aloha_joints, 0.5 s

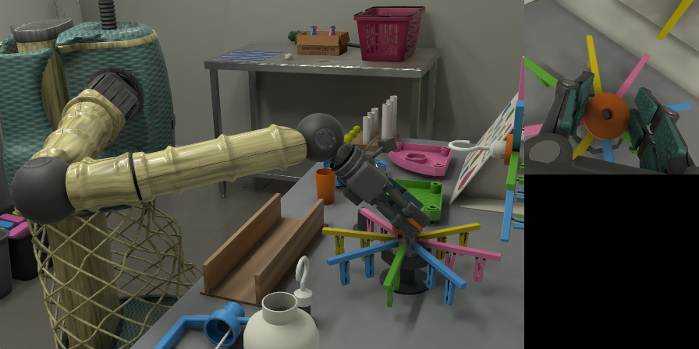R joints 133 93 53 104 76 51 18, 731 -699 134, 73 -4 -69, -4 -100 1, 54. Torso joints 534. Camera 467 -1692 615, -1 93 -36, 100 -1 -5
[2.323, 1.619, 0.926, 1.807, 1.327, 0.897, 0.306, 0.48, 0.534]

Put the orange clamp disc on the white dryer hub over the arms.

[2.323, 1.616, 0.925, 1.821, 1.309, 0.900, 0.325, 0.39, 0.535]
